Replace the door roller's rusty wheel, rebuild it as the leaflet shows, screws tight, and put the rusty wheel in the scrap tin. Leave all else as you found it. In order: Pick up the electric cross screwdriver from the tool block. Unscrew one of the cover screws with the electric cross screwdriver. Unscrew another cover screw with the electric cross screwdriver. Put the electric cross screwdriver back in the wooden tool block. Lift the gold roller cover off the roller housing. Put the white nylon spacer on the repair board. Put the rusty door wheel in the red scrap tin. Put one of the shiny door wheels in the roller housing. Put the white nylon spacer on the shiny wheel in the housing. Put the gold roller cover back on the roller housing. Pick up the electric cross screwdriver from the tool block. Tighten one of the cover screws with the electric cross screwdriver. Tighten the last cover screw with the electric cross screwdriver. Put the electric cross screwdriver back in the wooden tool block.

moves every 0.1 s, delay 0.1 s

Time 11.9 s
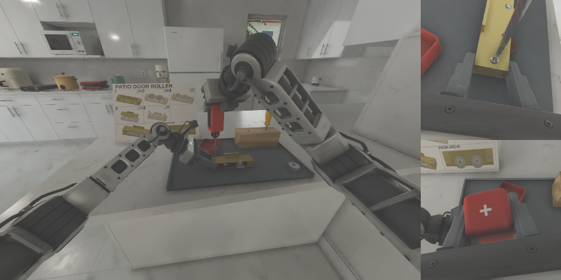C528 R502531359471559575593500536042e569548307 L504580354581558509511500401040e426566287

hold
hold
R500499500
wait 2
R500501501
R500502502499500500500
R500504501
R500505500
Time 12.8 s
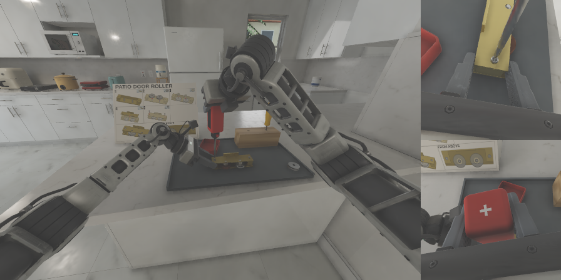C528 R502532360471560575593500537042e569548307 L504580354581558509511500401040e426566287

R500506500
R500507500
R500509500
R500511501
R499512502
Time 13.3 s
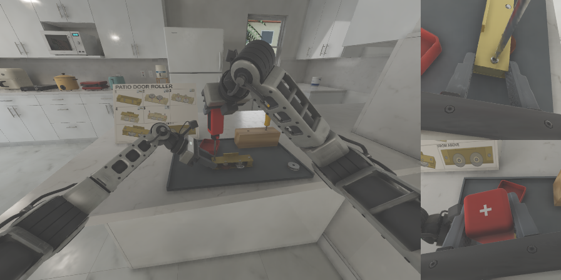C528 R502533359470559575593500537042e570550307 L504581354581558509511500401040e426566287

hold
hold
hold
hold
hold
